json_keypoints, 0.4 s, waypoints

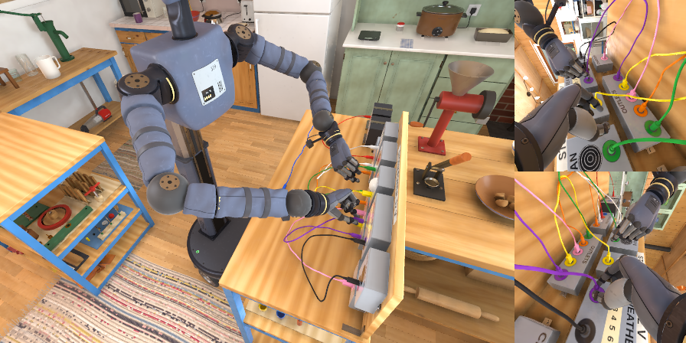R 687 -67 1033, 79 15 -59, -19 98 0, 1, tips 14 35 124, 16 57 126, 6 45 63, -10 43 56, -22 41 51. L 631 104 1033, 80 18 -57, -21 98 0, 12, tips 15 -28 124, 15 -66 125, 6 -43 74, -10 -40 66, -22 -39 59. Base. Camera 745 -577 1691, -45 56 -70, 82 57 -7
{"right": {"points": [591.5, -85.2, 1103.8, 688.6, -77.2, 1033.0, 684.6, -56.3, 1033.0], "thumb": [14.5, 34.7, 124.2], "index": [15.9, 57.2, 125.7], "middle": [6.3, 44.7, 62.8], "ring": [-10.0, 43.0, 56.1], "little": [-21.6, 41.3, 51.2]}, "left": {"points": [535.1, 82.9, 1101.6, 627.6, 119.6, 1032.7, 634.5, 88.3, 1032.7], "thumb": [14.9, -27.8, 124.2], "index": [14.9, -66.4, 125.1], "middle": [6.2, -43.3, 74.0], "ring": [-9.6, -40.2, 65.7], "little": [-21.6, -39.5, 59.4]}, "base": [0.0, 0.0, 0.000]}

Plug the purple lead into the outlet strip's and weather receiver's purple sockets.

{"right": {"points": [601.7, -84.1, 1105.1, 698.7, -75.3, 1034.3, 694.9, -55.7, 1034.4], "thumb": [15.9, 47.6, 120.2], "index": [18.0, 44.1, 120.7], "middle": [6.2, 44.7, 62.6], "ring": [-10.5, 42.8, 56.3], "little": [-21.2, 41.2, 52.0]}, "left": {"points": [534.8, 82.6, 1101.8, 627.5, 119.2, 1033.0, 634.2, 88.2, 1032.9], "thumb": [15.2, -28.1, 124.0], "index": [14.6, -66.1, 125.0], "middle": [6.5, -43.4, 73.8], "ring": [-9.6, -40.3, 65.0], "little": [-21.5, -39.5, 59.5]}}
